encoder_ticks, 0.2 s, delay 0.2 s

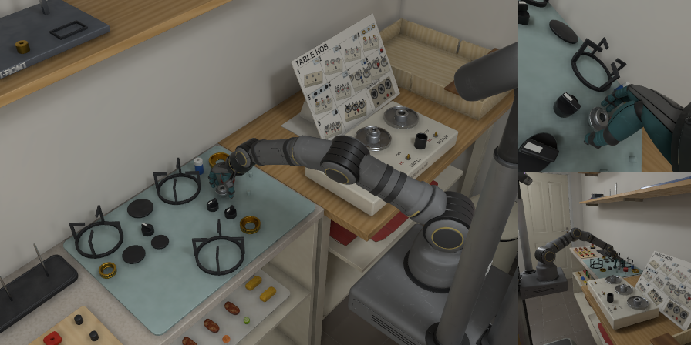R joints -26 59 -26 67 28 22 -4, 673 117 36, 2 0 -100, 100 1 2, 55, tips 13 5 105, 18 73 106, 3 72 105. Torso joints 584. Base. Camera -249 889 1159, 53 -53 -66, -72 -69 -3
1748,2718,1758,2811,2372,2293,2003,55,13,5,105,18,73,106,3,72,105,584,0,0,2048

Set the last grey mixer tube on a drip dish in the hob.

1748,2717,1758,2811,2372,2293,2003,41,13,13,105,18,68,106,3,63,105,584,0,0,2048
